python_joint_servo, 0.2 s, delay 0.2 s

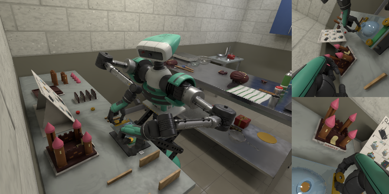R joints 120 7 -102 114 74 -95 124, 399 69 88, 0 -1 -100, 95 -31 1, 20, tips 12 30 123, 23 63 125, 8 67 125, -9 40 60, -21 39 54. L joints 104 82 -81 88 133 -74 -88, 519 367 187, 39 -13 -91, -4 99 -16, 16, tips 17 -26 107, 17 -69 108, 6 -44 74, -10 -40 66, -21 -39 60. Torso joints 207. Base. Camera 771 787 658, -55 -70 -45, -80 59 7
right.servo_j([2.086, 0.116, -1.773, 1.984, 1.285, -1.664, 2.165])
right.gripper.move(0.020)
right.move_thumb(0.012, 0.030, 0.123)
right.move_index(0.023, 0.063, 0.125)
right.move_middle(0.008, 0.067, 0.125)
right.move_ring(-0.009, 0.040, 0.060)
right.move_little(-0.021, 0.039, 0.054)
left.servo_j([1.810, 1.424, -1.416, 1.544, 2.321, -1.293, -1.531])
left.gripper.move(0.016)
left.move_thumb(0.017, -0.026, 0.107)
left.move_index(0.017, -0.069, 0.108)
left.move_middle(0.006, -0.044, 0.074)
left.move_ring(-0.010, -0.040, 0.066)
left.move_little(-0.021, -0.039, 0.060)
torso.move(0.207)
base.move(0.000, 0.000, 0.000)

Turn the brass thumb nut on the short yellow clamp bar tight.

right.servo_j([2.066, 0.025, -1.759, 1.857, 1.393, -1.802, 2.375])
right.gripper.move(0.004)
right.move_thumb(0.021, 0.069, 0.103)
right.move_index(0.021, 0.044, 0.118)
right.move_middle(0.005, 0.044, 0.114)
right.move_ring(-0.010, 0.040, 0.057)
right.move_little(-0.021, 0.041, 0.052)
left.servo_j([1.811, 1.426, -1.415, 1.548, 2.321, -1.293, -1.530])
left.move_thumb(0.017, -0.025, 0.107)
left.move_little(-0.021, -0.039, 0.059)
